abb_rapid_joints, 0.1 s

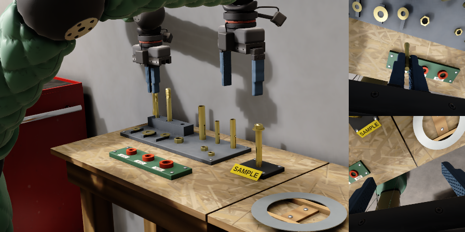R joints -13 127 27 111 127 -86 33, 620 -418 250, 0 0 -100, 0 -100 0, 110. L joints 129 32 -108 116 121 -81 94, 610 28 165, 1 1 -100, 31 -95 -1, 8. Torso joints 510. Camera -20 -1440 506, 41 87 -26, 90 -44 -5
T_ROB_R: MoveAbsJ [-12.5,127.1,27.1,111.3,127.3,-86.2,33.1], vmax, fine, tool0;
T_ROB_R: g_MoveTo 110.0;
T_ROB_L: MoveAbsJ [129.3,32.3,-108.3,116.0,120.6,-80.7,93.6], vmax, fine, tool0;
T_ROB_L: g_MoveTo 8.4;
Set_torso [510.1];

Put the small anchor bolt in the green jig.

T_ROB_R: MoveAbsJ [-12.5,127.0,27.1,111.4,127.2,-86.1,33.2], vmax, fine, tool0;
T_ROB_L: MoveAbsJ [129.8,30.8,-107.8,121.3,121.1,-77.3,100.3], vmax, fine, tool0;
T_ROB_L: g_MoveTo 0.1;
